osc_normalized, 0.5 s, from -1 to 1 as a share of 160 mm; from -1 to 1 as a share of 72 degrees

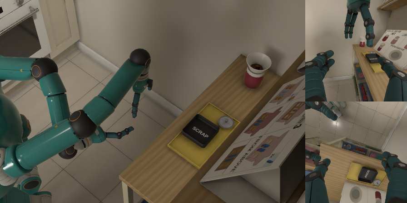R 622 -107 225, 1 0 -100, 64 77 0, 126, tips 0 -72 145, 12 71 147, -12 71 147. L 524 -141 190, 95 31 -6, 31 -95 -1, 107, tips 0 62 146, 12 -62 146, -12 -62 146. Base. Camera 298 -1041 1516, 22 56 -80, 94 -35 2

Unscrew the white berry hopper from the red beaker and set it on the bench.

[0.000, 0.000, 0.000, 0.000, 0.000, 0.000, -1.00, 0.000, 0.000, 0.000, 0.000, 0.000, 0.000, 0.000, 0.000, 0.000, 0.000, 0.000, 0.000, 0.000, 0.000, 0.000, -0.70, 0.000, 0.000, 0.000, 0.000, 0.000, 0.000, 0.000, 0.000, 0.000, 0.677, 0.434, -0.054]
